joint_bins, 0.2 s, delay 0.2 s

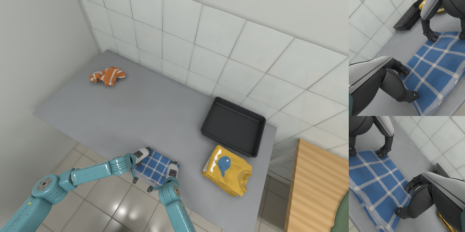R joints 91 21 -81 75 50 -64 47, 686 -78 798, 0 0 -100, 98 21 0, 55, tips 15 12 124, 21 81 125, 3 82 125. L joints 81 19 -63 76 40 -71 39, 687 88 797, 0 0 -100, -98 20 0, 55, tips 15 -12 124, 21 -82 125, 4 -82 125. Torso joints 166. Base. Camera 549 -97 1692, 45 16 -88, 45 -89 7

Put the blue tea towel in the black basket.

127 131 128 136 126 125 133 143 128 128 128 128 128 128 129 127 128 126 131 128 136 126 125 132 145 127 127 128 128 128 128 128 128 128 128 128 128 128
